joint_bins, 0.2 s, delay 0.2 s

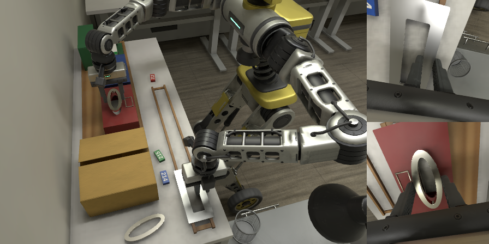R joints 96 -7 -101 42 103 -87 -41, 549 35 115, 0 0 -100, 100 -1 0, 47. L joints 111 84 -127 113 85 -74 -62, 350 400 22, 0 0 -100, -100 2 0, 19. Torso joints 372. Base. Camera 505 737 711, -19 -65 -74, -96 28 0

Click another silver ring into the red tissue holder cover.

126 127 127 127 127 128 128 87 128 128 128 128 128 128 128 1 128 128 128 128
